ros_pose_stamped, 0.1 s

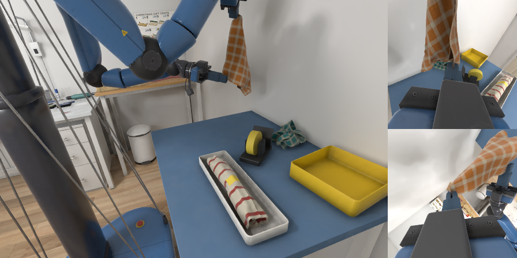R 600 22 459, 37 76 -53, -48 -34 -81, 2. L 562 31 243, 76 -60 -23, -63 -78 -6, 2. Base. Camera 275 -688 397, 18 89 -42, 97 -24 -10
right_pose: {position: {x: 0.6002, y: 0.0219, z: 0.4588}, orientation: {x: -0.816, y: 0.317, z: -0.039, w: 0.481}}
right_gripper: {position: 0.0023}
left_pose: {position: {x: 0.5620, y: 0.0311, z: 0.2429}, orientation: {x: 0.733, y: -0.279, z: 0.591, w: 0.186}}
left_gripper: {position: 0.0019}
base: {forward: 0.0000, left: 0.0000, turn_left: 0.000}

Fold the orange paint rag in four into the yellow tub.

right_pose: {position: {x: 0.6018, y: 0.0224, z: 0.4532}, orientation: {x: -0.786, y: 0.372, z: -0.010, w: 0.494}}
right_gripper: {position: 0.0000}
left_pose: {position: {x: 0.5511, y: 0.0421, z: 0.2411}, orientation: {x: 0.751, y: -0.282, z: 0.577, w: 0.156}}
left_gripper: {position: 0.0001}
